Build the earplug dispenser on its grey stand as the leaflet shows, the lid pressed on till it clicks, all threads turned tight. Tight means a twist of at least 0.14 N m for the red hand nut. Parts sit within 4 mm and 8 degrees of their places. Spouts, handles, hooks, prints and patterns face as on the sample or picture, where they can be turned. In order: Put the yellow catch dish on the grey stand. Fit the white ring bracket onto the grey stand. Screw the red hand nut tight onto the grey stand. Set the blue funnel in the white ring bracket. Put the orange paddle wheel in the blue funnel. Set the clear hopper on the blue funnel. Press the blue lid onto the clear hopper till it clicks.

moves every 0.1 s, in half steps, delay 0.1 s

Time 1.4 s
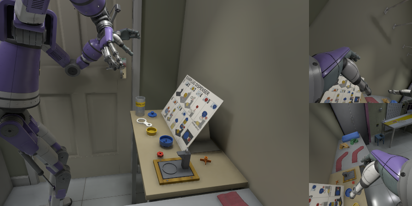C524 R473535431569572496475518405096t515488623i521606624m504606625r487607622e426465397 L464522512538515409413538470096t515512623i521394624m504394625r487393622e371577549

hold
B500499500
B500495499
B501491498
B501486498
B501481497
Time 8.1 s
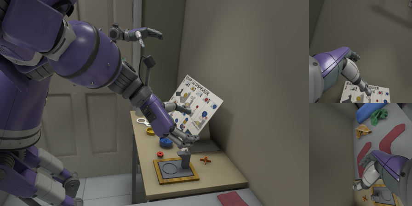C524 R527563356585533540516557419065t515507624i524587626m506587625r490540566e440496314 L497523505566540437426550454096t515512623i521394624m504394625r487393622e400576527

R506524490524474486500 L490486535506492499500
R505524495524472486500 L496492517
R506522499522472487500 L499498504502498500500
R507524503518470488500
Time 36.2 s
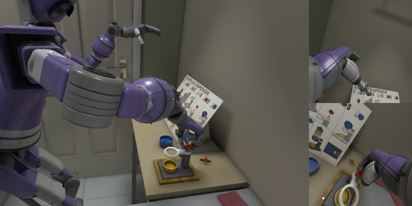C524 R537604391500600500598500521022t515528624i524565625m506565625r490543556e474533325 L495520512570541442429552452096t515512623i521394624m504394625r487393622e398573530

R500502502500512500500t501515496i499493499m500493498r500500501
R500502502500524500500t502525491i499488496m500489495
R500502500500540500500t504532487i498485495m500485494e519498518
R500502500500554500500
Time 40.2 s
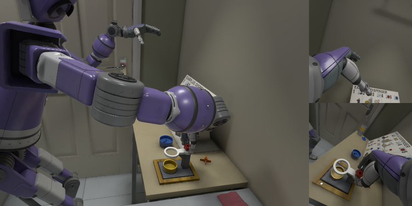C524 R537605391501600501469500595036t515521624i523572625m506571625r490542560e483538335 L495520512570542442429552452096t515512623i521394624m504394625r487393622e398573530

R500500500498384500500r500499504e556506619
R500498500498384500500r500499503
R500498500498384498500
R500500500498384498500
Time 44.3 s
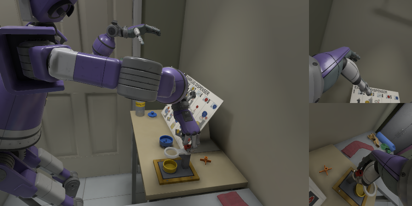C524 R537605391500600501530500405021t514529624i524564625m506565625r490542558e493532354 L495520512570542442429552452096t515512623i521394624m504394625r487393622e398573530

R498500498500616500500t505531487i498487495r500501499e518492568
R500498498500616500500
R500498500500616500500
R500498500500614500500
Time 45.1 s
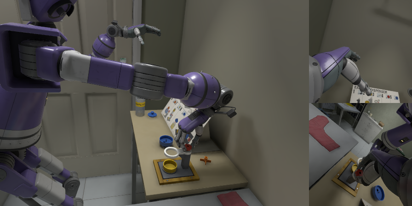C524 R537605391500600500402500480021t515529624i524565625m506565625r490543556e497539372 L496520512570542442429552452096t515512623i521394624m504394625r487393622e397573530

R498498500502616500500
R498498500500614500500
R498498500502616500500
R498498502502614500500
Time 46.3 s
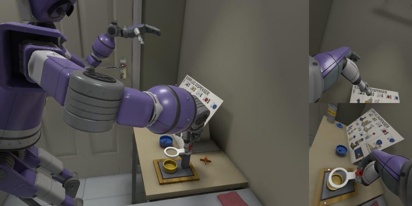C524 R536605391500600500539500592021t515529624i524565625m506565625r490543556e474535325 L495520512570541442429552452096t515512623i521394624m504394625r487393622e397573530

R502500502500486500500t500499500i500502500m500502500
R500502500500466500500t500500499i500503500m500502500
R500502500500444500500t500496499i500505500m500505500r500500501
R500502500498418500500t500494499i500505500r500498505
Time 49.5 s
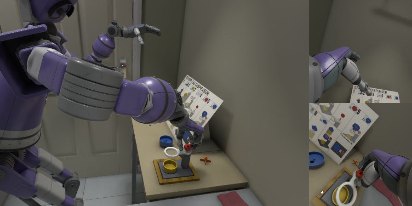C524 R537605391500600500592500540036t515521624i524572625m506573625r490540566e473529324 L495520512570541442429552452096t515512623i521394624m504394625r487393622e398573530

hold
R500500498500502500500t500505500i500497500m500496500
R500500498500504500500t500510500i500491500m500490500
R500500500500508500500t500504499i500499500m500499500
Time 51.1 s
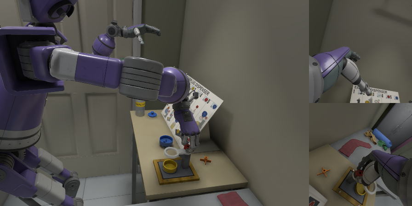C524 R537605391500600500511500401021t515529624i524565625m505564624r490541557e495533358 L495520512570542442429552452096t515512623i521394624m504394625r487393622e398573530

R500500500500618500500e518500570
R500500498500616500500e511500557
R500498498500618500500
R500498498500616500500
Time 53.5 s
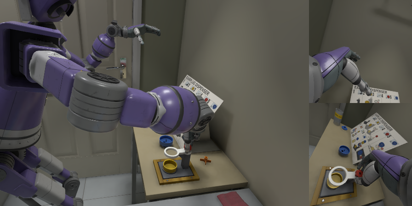C524 R537605391500600500523500597028t515526624i525568625m505568624r490542556e475535326 L495520512570541442429552452096t515512623i521394624m504394625r487393622e397573530

R502500502500396498500t500495500i499503500m501503501r500498506
R500502502500386500500t500498501m501502501r500498506
R500500500498384500500r500500505
R498500500498382500500r500500504
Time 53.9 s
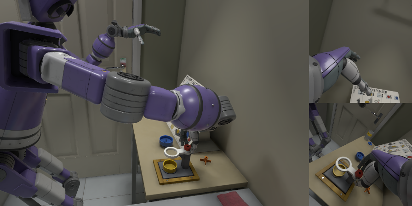C524 R537605391500600501452500587037t515520624i524572625m506572625r490540563e486538340 L495520512570542442429552452096t515512623i521394624m504394625r487393622e397573530

R500500500498384500500
R500500500498384500500
R500500500498386498500
R500500500496384499500
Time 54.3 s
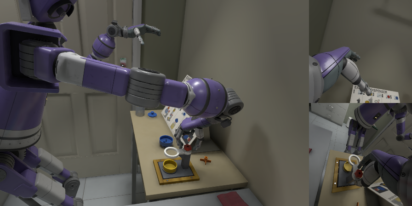C524 R537605391500600502403500523036t515521625i524572625m506572625r490540566e496540363 L495520512570542442429552452096t515512623i521394624m504394625r487393622e397573530

R500500498496382499500e508480537
R500500498498386498500
R502500498498386498500
R502500498498386498500
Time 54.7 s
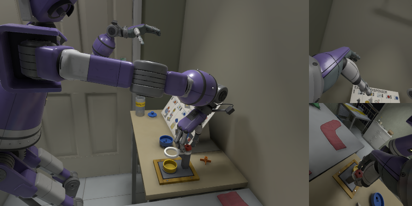C524 R537605391500600501418501443036t515521625i524572625m506572625r490540566e497537371 L495520512570541442429552452096t515512623i521394624m504394625r487393622e397573530

R500500500498384500500
R500502500500384500500
R500500500500384500500e488470447
R500500500500386500500
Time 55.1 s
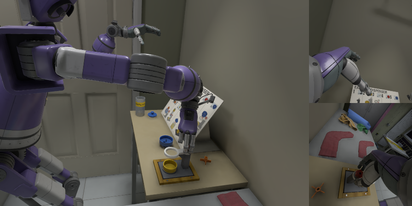C524 R537605391500600500489500401036t515521625i524572625m506572625r490540566e496532364 L495520512570541442429552452096t515512623i521394624m504394625r487393622e397573530

R498500500500388500500
R498502500500388500500
R500500500500388500500
R500500500500384500500e451494411
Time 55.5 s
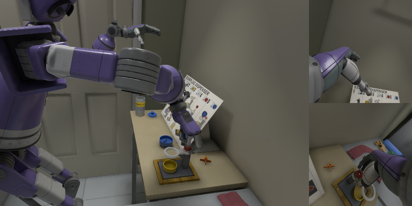C524 R537605391500600500566500425036t515521625i524572625m506572625r490540566e491527350 L495520512570541442429552452096t515512623i521394624m504394625r487393622e397573530

R498500500500386500500
R498500500500386500500
R500500500502388500500
R502498498502406500500e448520444
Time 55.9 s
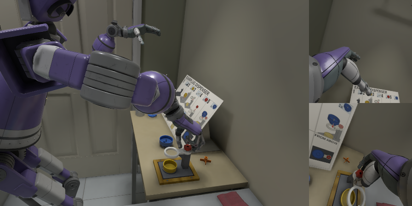C524 R536605391500600499600500499036t515521625i524572625m506572625r490540566e480527332 L495520512570541442429552452096t515512623i521394624m504394625r487393622e397573530

R503498497502432500500
R503500497500462500500
R504498499502486500500
hold
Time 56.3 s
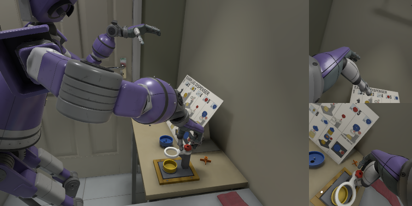C524 R537605391500600500591500541036t515521625i524572625m506572625r490540566e473530324 L495520512570541442429552452096t515512623i521394624m504394625r487393622e398573530

hold
R500502500500504500500t500503500i500498500m500497500
R500500500500506500500t500506500i500493500m500495500
R500500500500508500500i500490500m500495500
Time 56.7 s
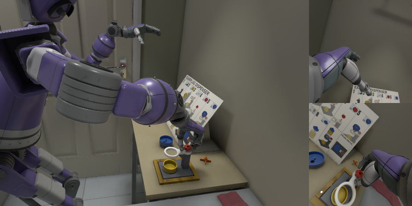C524 R537605391500600500592499540034t515522625i524571625m506571625r490540566e473530324 L495520512570541442429552452096t515512623i521394624m504394625r487393622e398573530

R500500500500516500500t500505500i500496500m500495500
R500500500500536500500t499500500i500496500m500495500
R500500500500558500500t500506498m500497499
R500502500498584502500t502517495i499492498m500493497r500501498
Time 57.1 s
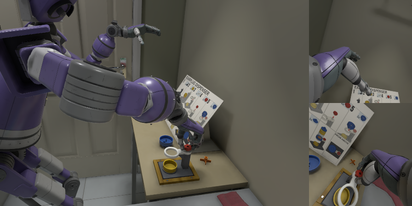C524 R537605391500600501598499522025t515526625i524565626m506565626r490540566e474530325 L495520512570541442429552452096t515512623i521394624m504394625r487393622e398573530

R500502500500606502500t504528490i498487495m499489494r500500497
R500500502500616500500t504532487i497484494m499486493r500500497
R500500502498614500500r500500497e562498591
R500498500498616500500t505532487i497484494m500486494r500500497
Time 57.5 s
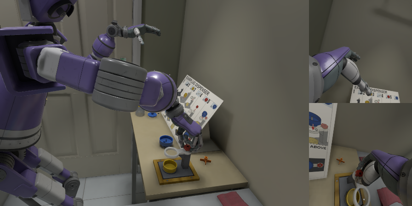C524 R537605391500600501586501450020t514529624i524563625m506564624r490540563e484531336 L495520512570542442429552452096t515512623i521394624m504394625r487393622e398573530

R502498500498616500500i497483494r500500497
R502498500500616500500r500501497
R500498500500614500500
R500500500500616500500t505531487i497484494r500501498e520508571
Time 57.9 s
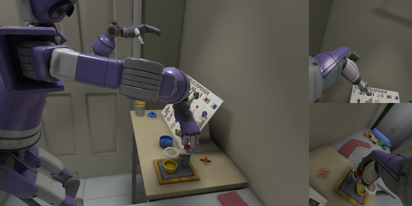C524 R537605391501600501520500402020t514529624i524563625m507564625r490541559e493532354 L495520512570542442429552452096t515512623i521394624m504394625r487393622e398573530

R500500500500616502500t505530488m499487494r500501498e518492572
R500498500500616500500
R500498500500616500500
R500498500500614500500t504529489i498484494m500487495r500501499
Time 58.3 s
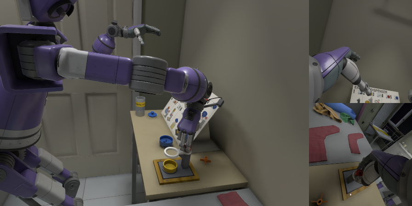C524 R537605391500600500440500420020t515529624i523564625m506564624r490542557e497534368 L495520512570542442429552452096t515512623i521394624m504394625r487393622e397573530

R500498500500614500500
R500498500500612500500
R500500500500614500500
R500500500500616500500
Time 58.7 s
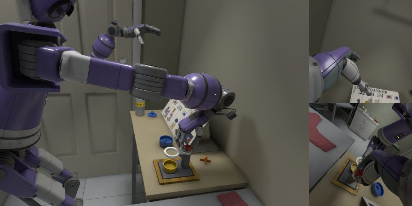C524 R537605391500600500400500500020t516529624i524564625m507564625r490543556e497540370 L495520512570541442429552452096t515512623i521394624m504394625r487393622e397573530

R500498500500616500500e480496414
R500498500500616500500t503528490i497485495m499488495
R500498500502614500500t503527490
R500498500502612500500
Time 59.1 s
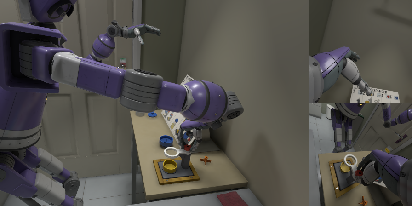C524 R537605391500600499426500568021t516529624i524564625m506564625r490543556e493540356 L495520512570541442429552452096t515512623i521394624m504394625r487393622e398573530

R500498500502616500500
R500498500500612500500m500489495
R500500500500610500500
R500498500502592498500
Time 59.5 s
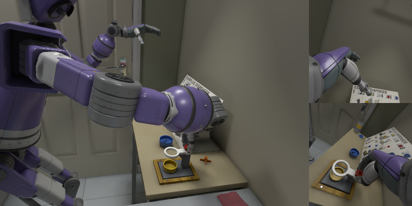C524 R537605391500600499499501600021t516529624i523564625m506564625r490543556e482537334 L495520512570541442429552452096t515512623i521394624m504394625r487393622e398573530

R500498500502568498500t502522493i498487496m499491496
R500498502502536500500t501508498i499495499m500496499
Rt500499500i500501500m500501500
R500500502500496500500
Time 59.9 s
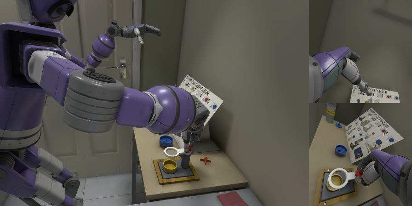C524 R537605391500600500540500592022t515527624i523564626m506564625r490543556e474535325 L495520512570541442429552452096t515512623i521394624m504394625r487393622e398573530

R500500500500484500500t501499500i500502500m500502500
R500500500500466500500t501499500i500503500m500502500
R500502500500444500500t500496500i500505500m500505500r500500501
R500502500498416500500t499494500i500506500m500506500r500498505
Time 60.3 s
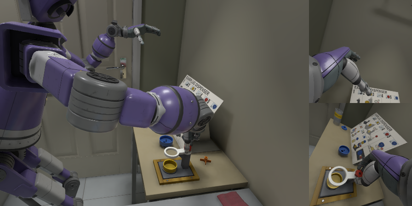C524 R537605391500600500523500597027t516525624i523567626m506567625r490543556e475535326 L495520512570541442429552452096t515512623i521394624m504394625r487393622e398573530

R500502500498396500500t499496500r500499505
R500500502500386500500r500499505e567514595
R500500502500384500500r500499505
R500498500498384500500t500501500r500499505
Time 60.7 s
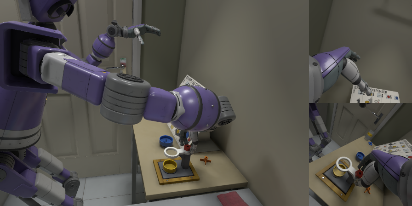C524 R537605391501600501452500588037t515521624i524573626m506572625r490541562e486539340 L495520512570542442429552452096t515512623i521394624m504394625r487393622e398573530

R500500500498382500500
R500500500498384500500
R500500500496386499500
R500500498496384499500
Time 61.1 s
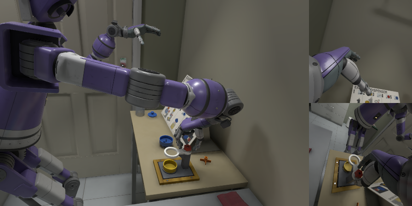C524 R537605391500600502401500513036t516521624i524573626m506573625r490541566e496541367 L495520512570542442429552452096t515512623i521394624m504394625r487393622e397573530

R502500498496382499500
R502498498498382498500
R502498500498382498500e502460491
R502500500498386498500
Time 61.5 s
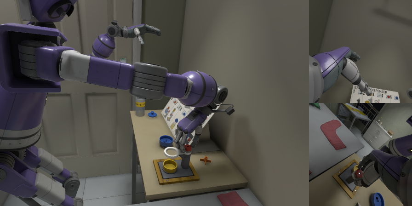C524 R537605391500600501419501442036t516521624i524573626m506573625r490541566e497538371 L495520512570541442429552452096t515512623i521394624m504394625r487393622e397573530

R500500498498388498500e497460468
R500500498500384500500
R500500500500386500500
R498500500500384500500
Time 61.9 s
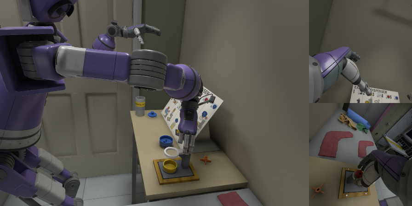C524 R537605391500600500489500401036t516521624i524573626m506573625r490541566e497530365 L495520512570541442429552452096t515512623i521394624m504394625r487393622e398573530

R498500500500386500500
R500500500500386500500
R500500502500388500500
R498500502500386500500
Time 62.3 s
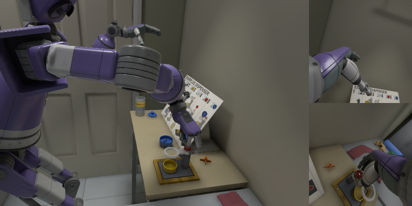C524 R537605391500600500566500425036t516521624i524573626m506573625r490541566e492526350 L495520512570541442429552452096t515512623i521394624m504394625r487393622e398573530

R498500500500386500500
R500500498500386500500e434520410
R502500498502388500500
R502500498502408500500
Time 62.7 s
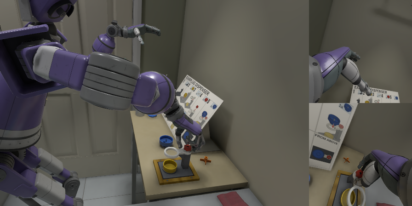C524 R536605391500600499600500499036t516521624i524573626m506573625r490541566e480528332 L495520512570541442429552452096t515512623i521394624m504394625r487393622e398573530

R502498500502432500500
R504500499500462500500
hold
R502500498502498500500
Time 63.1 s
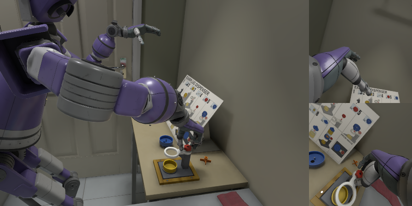C524 R537605391500600500591500541036t516521624i523573626m506573625r490541566e473529324 L495520512570541442429552452096t515512623i521394624m504394625r487393622e398573530

hold
hold
R500500500500502500500t499502500i500497500m500498500
R500500502500506500500t499508500i500494500m500492500
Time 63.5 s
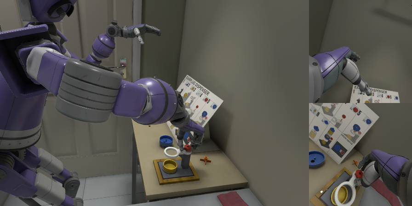C524 R537605391501600500591499541035t515522624i523572626m506572625r490541566e473530324 L495520512570541442429552452096t515512623i521394624m504394625r487393622e398573530

R500500502500510500500t500510500m500490500
R500500500500516500500t500504500i500494500m500495500
R500500500500534500500t501501500
R500502500498558502500t502513496i499494498m500494497r500500499
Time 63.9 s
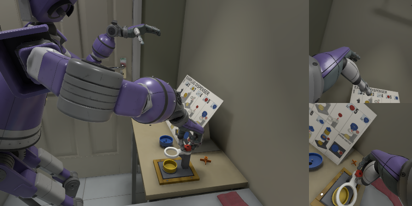C524 R537605391501600501595499532025t514526625i524566626m506566626r490541566e473530324 L495520512570541442429552452096t515512623i521394624m504394625r487393622e398573530

R500502500498586502500t503526491i499489496m500488495r500500497
R500500500500604500500t504534486i498485494m499484492
R500500502500612498500m499485493r500500497
R502500502500616500500i497484495m499484493r500500497
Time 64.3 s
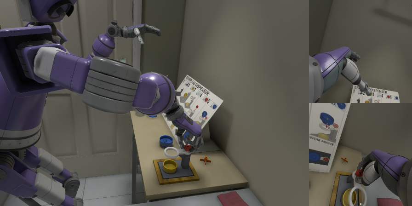C524 R536605391500600501595500468021t515529624i524565625m506564625r490541563e481530332 L495520512570542442429552452096t515512623i521394624m504394625r487393622e398573530

R502498500498616500500e554502592
R502498500498618500500r500500497
R502498500498616500500
R502498500500616500500t503532487m500485494r500501497
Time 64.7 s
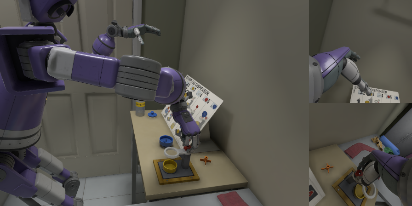C524 R537605391501600500540500408021t515529624i523564625m505564625r490541560e492531350 L495520512570542442429552452096t515512623i521394624m504394625r487393622e398573530

R500500500500616502500t503531488i498485495m500486494e520510571
R500500500500614502500t503529488i498486495r500501498e518496570
R500500500500614500500t502528489m501487494r500501498
R500498500500616500500t502527490i498487496m501487495e508516545
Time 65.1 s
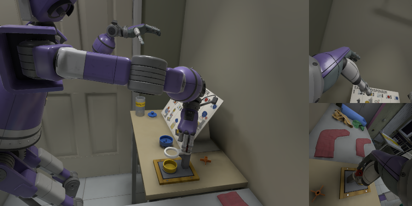C524 R537605391500600500458500409021t515529624i523565625m505564625r490542557e496533365 L495520512570542442429552452096t515512623i521394624m504394625r487393622e397572530

R500498500500614500500r500501499
R500498500500614500500m499487495
R500500500500614500500t502526491
R500500500502616500500t502525491i498487496m499487495
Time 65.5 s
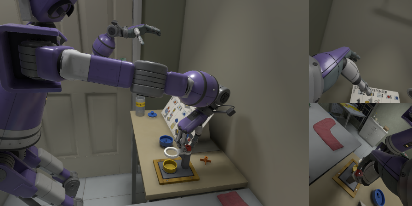C524 R537605391500600500404500470021t514529624i524565625m506564625r490543556e497537372 L495520512570542442429552452096t515512623i521394624m504394625r487393622e398573530

R500500500502614500500i498488496m500488495
R500500500500614500500t506524492i498489496
R498500502500616500500t508523493i498490497
R501498504502616500500t511522493m499487494
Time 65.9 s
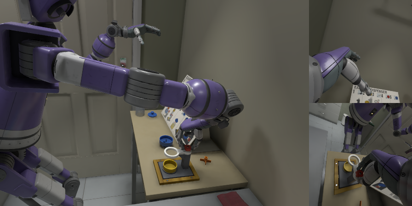C524 R537606391500600499414500550019t507530623i524563625m507565626r490543555e495540362 L495520512570541442429552452096t515512623i521394624m504394625r487393622e397573530

R502498502502616500500t515522493
R499498496500612500500t516520494m500491497
R495498495500586500500t516518495i498489496m500497499
R491500498502554500500t515514496
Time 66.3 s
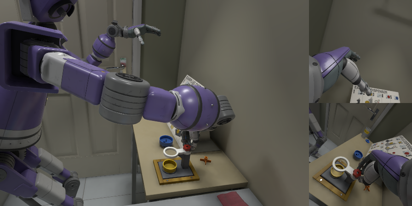C524 R538605391500600500476500597009t508535622i524564625m506555622r490543555e485538339 L496520512570541442429552452096t515512623i521394624m504394625r487393622e397573530

R491504498500540500500t508513496i499490497m500499500
R493504497500538502500t508510498i499492499m500499501
R491506498500536502500t508508498i499493499m500500501
R491506498498536500500t508504500i499495499m500502501
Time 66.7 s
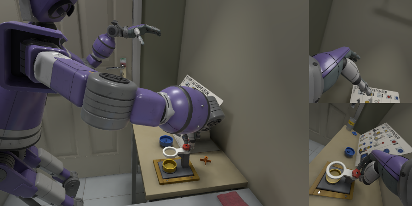C524 R538604391500600501507499600006t507538622i524562625m506554622r490543555e479537331 L496520512570542442429552452096t515512623i521394624m504394625r487393622e397573530

R491506498496542501500t509502501m500502502
R492506500498548500500t509501501i499496499r500500501
R490504500500534500500t509498501i499499499m500503501r500499502
R490504500t509491502i500506500m501509501r500498506
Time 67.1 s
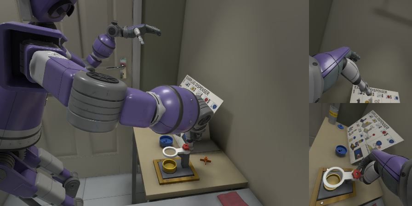C524 R538605391500600501538499592006t505538622i524560625m506557624r490543556e475535326 L496520512570542442429552452096t515512623i521394624m504394625r487393622e397573530

R490506500498494500500t509485503i500511501m501514501r500497507
R490506502498486500500t509484503i500511501m500513501r500498507
R492504502498480500500t511487502r500500505
R498502498498478498500t508493500
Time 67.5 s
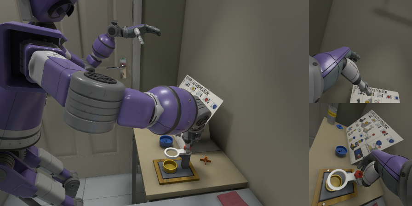C524 R537605391500600501535499594034t513522625i524571626m506571625r490540564e474535325 L495520512570541442429552452096t515512623i521394624m504394625r487393622e397573530

R500502498498478500500t502499500r500500501e516496515
R500502500498478500500t499502500
R502500500500476500500
R500502500500474500500
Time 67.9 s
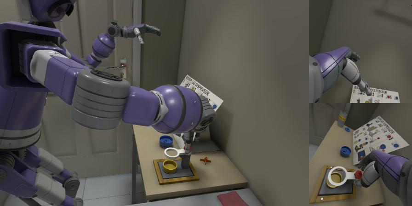C524 R537605391500600500519500598038t516520625i524573626m506573626r490540566e476535327 L495520512570542442429552452096t515512623i521394624m504394625r487393622e397572530

R500500500498448500500
R500502498498412500500t499500500
R502502500500390500500
R500502502500386500500
